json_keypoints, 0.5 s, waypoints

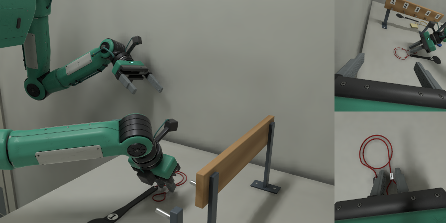R 633 -54 822, 17 54 -83, 95 -32 -1, 22. L 490 204 1001, 75 -44 -50, -42 -89 15, 110. Camera 845 -780 1258, -27 92 -30, 96 28 1
{"right": {"points": [612.6, -118.1, 921.7, 613.4, -47.2, 822.7, 653.2, -60.6, 822.3]}, "left": {"points": [400.3, 255.8, 1060.9, 462.8, 145.4, 1010.7, 517.8, 261.7, 991.8]}}

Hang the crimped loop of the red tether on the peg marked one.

{"right": {"points": [612.5, -118.2, 913.8, 613.3, -47.3, 814.7, 653.2, -60.7, 814.3]}, "left": {"points": [400.0, 255.7, 1060.9, 462.6, 145.3, 1010.7, 517.6, 261.6, 991.9]}}
